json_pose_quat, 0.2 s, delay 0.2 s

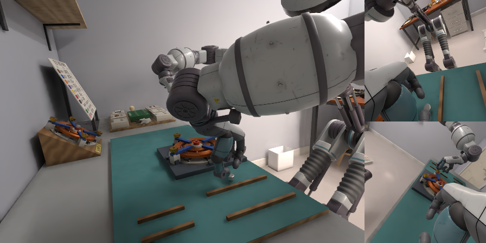R 640 -316 124, 0 0 -100, -1 100 0, 17, tips 24 32 133, 25 84 135, 9 54 92. L 666 199 41, -1 0 -100, 86 51 -1, 14, tips 24 -34 133, 26 -82 135, 9 -54 93. Base. Camera 923 626 313, -30 -92 -25, -94 33 -9
{"right": {"position": [0.640, -0.316, 0.124], "rotation": [0.002, 0.003, -1.000, -0.002], "gripper": 0.017, "thumb": [0.024, 0.032, 0.133], "index": [0.025, 0.084, 0.135], "middle": [0.009, 0.054, 0.092]}, "left": {"position": [0.666, 0.199, 0.041], "rotation": [0.002, -0.496, -0.868, 0.004], "gripper": 0.014, "thumb": [0.024, -0.034, 0.133], "index": [0.026, -0.082, 0.135], "middle": [0.009, -0.054, 0.093]}, "base": [0.000, 0.000, 0.000]}

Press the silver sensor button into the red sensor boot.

{"left": {"position": [0.665, 0.199, 0.024], "rotation": [0.001, -0.496, -0.869, 0.003], "gripper": 0.015, "thumb": [0.024, -0.033, 0.133], "index": [0.026, -0.083, 0.135]}}
